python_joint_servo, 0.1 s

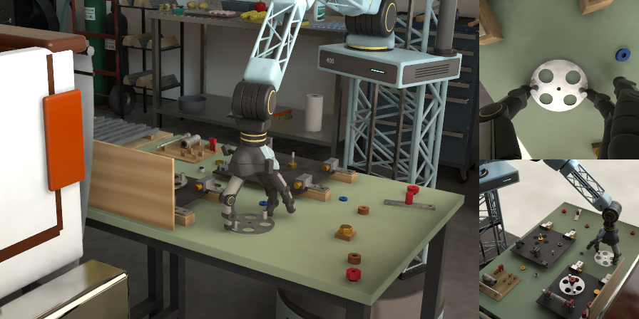R joints -21 67 9 64 -11 50 -151, 833 361 28, 0 -1 -100, -100 -4 0, 102, tips 0 -64 176, 30 105 172, 0 61 178, -30 105 172. Torso joints 572. Base. Camera 1804 1549 674, -59 -75 -32, -79 61 2
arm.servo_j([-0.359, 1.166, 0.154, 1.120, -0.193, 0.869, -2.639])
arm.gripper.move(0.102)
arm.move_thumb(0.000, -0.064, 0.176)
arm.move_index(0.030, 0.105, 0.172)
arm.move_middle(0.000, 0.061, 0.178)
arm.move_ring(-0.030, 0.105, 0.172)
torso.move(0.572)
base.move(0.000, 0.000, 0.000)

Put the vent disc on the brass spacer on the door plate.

arm.servo_j([-0.357, 1.155, 0.156, 1.128, -0.193, 0.872, -2.639])
arm.gripper.move(0.087)
arm.move_thumb(0.000, -0.048, 0.176)
arm.move_index(0.030, 0.099, 0.175)
arm.move_middle(0.000, 0.037, 0.177)
arm.move_ring(-0.030, 0.099, 0.175)
